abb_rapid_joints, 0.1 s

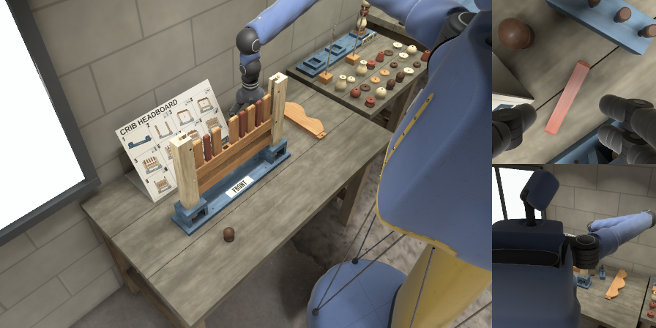R joints 93 46 -114 108 -68 -5 -55, 701 -269 814, -1 0 -100, -90 -44 1, 58, tips 0 -47 177, 15 33 178, -15 34 178. Torso joints 728. Base. Camera 260 860 1889, 25 -63 -74, -92 -38 1
MoveAbsJ [92.9,45.7,-114.3,108.5,-68.1,-5.1,-54.7], vmax, fine, tool0;
g_MoveTo 58.5;
Set_thumb [0.0,-47.3,177.3];
Set_index [15.2,32.9,178.3];
Set_middle [-15.2,34.4,178.5];
Set_torso [727.7];
Set_base [0.0,0.0,0.0];

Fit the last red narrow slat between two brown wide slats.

MoveAbsJ [91.0,46.2,-113.5,106.9,-67.8,-5.9,-43.6], vmax, fine, tool0;
g_MoveTo 41.4;
Set_thumb [0.0,-35.3,177.3];
Set_index [15.2,27.9,178.3];
Set_middle [-15.2,28.4,178.5];
Set_torso [729.1];
Set_base [0.1,0.0,0.0];
